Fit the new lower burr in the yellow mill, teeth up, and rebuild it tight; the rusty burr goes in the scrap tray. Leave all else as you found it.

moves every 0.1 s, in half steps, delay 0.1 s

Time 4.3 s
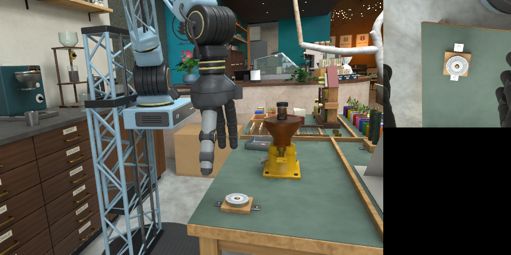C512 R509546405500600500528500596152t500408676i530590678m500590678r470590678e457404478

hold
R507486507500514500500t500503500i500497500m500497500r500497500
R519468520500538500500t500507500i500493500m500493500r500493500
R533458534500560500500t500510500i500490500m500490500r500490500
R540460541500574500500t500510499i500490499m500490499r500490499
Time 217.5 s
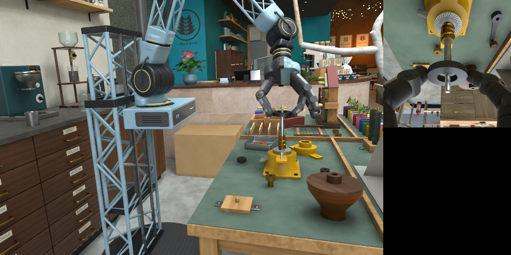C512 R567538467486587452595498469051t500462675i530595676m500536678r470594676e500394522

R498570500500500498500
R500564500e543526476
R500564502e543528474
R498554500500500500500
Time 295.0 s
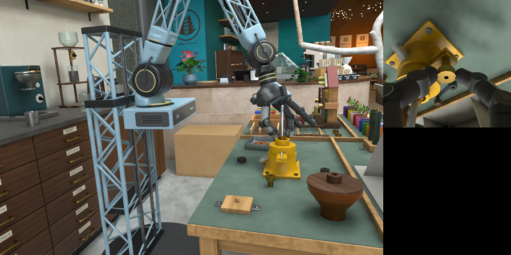C512 R571558482517595475590496544021t500476675i530621660m500520677r470619662e505394528

R504498499498572500500i500492506r500492506e537512533
R504500499498584500500i500492505r500492505
R504498499500594500500i500492505r500492505
R506498497500602500500i500492505r500492505
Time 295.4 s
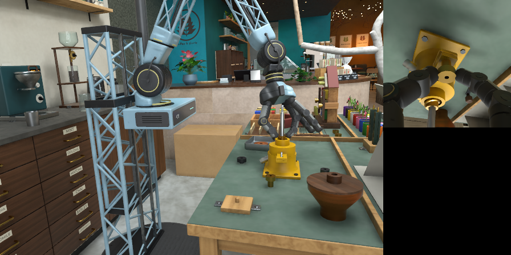C512 R572558482500595469599496486021t500476675i530609668m500521677r470609669e515398536

R504500497500606500500i500492505r500492505
R504500497500606500500i500492505r500493504
R503500495500606500500i500491504r500496502
R503500495500602500500
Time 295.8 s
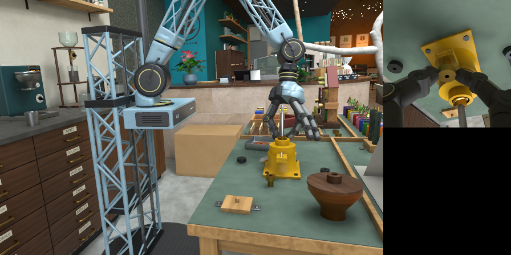C512 R572558481478595478560495420021t500477675i530600674m500521677r470600674e526404537

R502500498500566500500i500496502r500498501
R498500498500526500500
hold
hold
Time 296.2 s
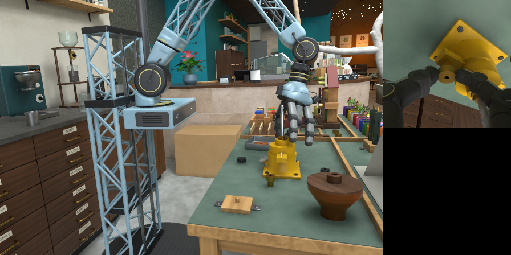C512 R573558481471595488524495403021t500477675i530595676m500521677r470598675e530407536

R496500501500496502500t500514495m500478491
R496500501500492500500t500505498m500491497
R494500501500476500500t500499500m500500501
R494500501500458500500m500501500
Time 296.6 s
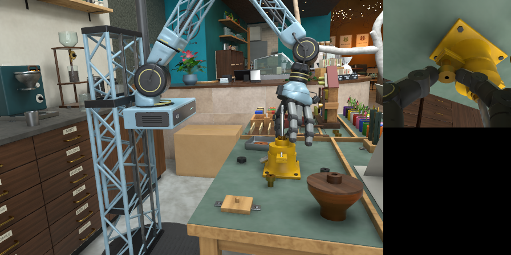C512 R573558481471595488526495403021t500476675i530595676m500521677r470598676e529407536

R494502501500440500500t500499500
R496500503500424500500m500500499
R496498503500418500500t500498500m500502500
R496500503500424500500t500497500m500503500
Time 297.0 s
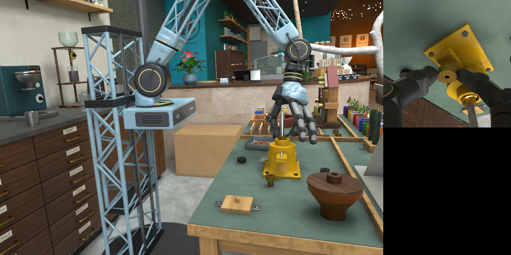C512 R572558482480595476568496427026t500474675i530595676m500523678r470598676e522402537

R498500502500452500500t500497500
Ri500507496r500507496
Ri500517491m500501500r500515491
Ri500517490m500501500r500516490
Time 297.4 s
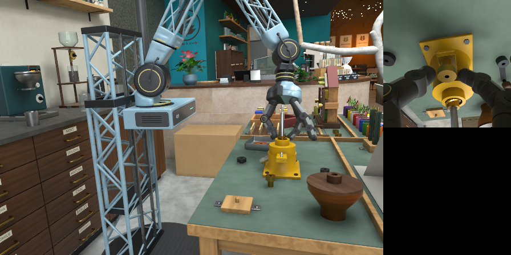C512 R572558482488595471586496449031t500471675i530598675m500526678r470601674e519400537

Rt500501500i500523484m500499500r500521485
Rt500504500m500496500
R500500500500502500500t500508500
R500500500500504500500t500504500m500496500r500503497
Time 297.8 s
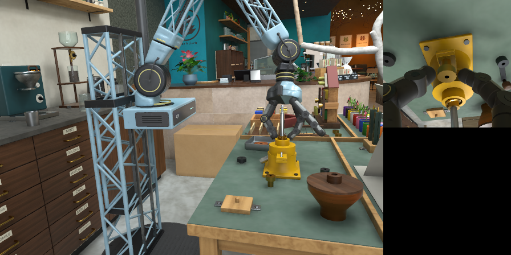C512 R572558482488595472586496449028t500473675i530623659m500524678r470623659e520400537

R500500500500504500500t500499500m500496500
R500500500500506500500t500503499m500493498
R500500498500508500500t500513495i500497503m500480492r500498501
R500500498500510500500t500522491i500493506m500469485r500496503
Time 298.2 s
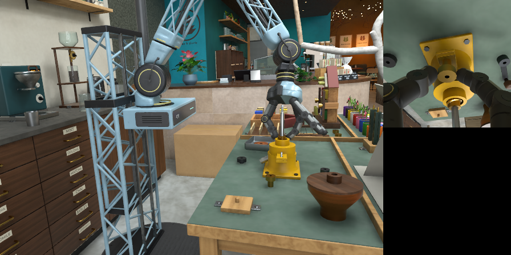C512 R572558482487595472584496445024t500475676i530624657m500522678r470621660e520401537

R500500500500516500500t500519492i500491507m500472487r500493505
R502498498500546500500t500520492i500492506m500471487r500494504
R501498496500576500500t500522491i500492506m500468485r500497502
R501500496500590500500i500492505r500499500
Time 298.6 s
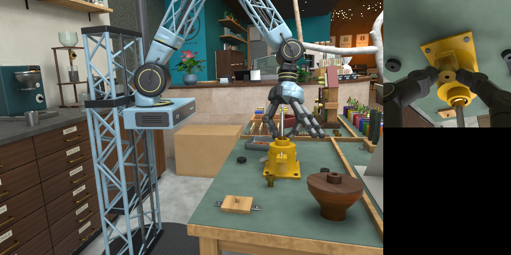C512 R572558482482595475573496432021t500477675i530615665m500521677r470609669e523402537

R501500496500586500500i500492505m500468485
R502500498500554500500i500492505
R504500499500520500500i500492505r500504497
Ri500492505
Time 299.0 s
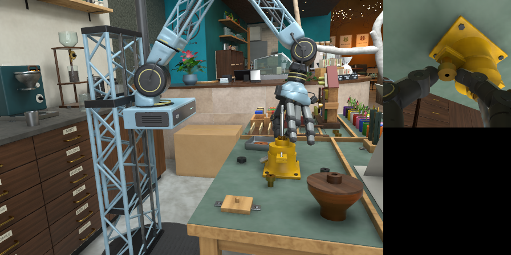C512 R572558481471595488525496403020t500477675i530605671m500520677r470603674e530407536

hold
Rt500516494i500498501m500476490r500505497
Rt500506498i500502499m500491497r500502499
Rt500499500i500503498m500500501r500501500
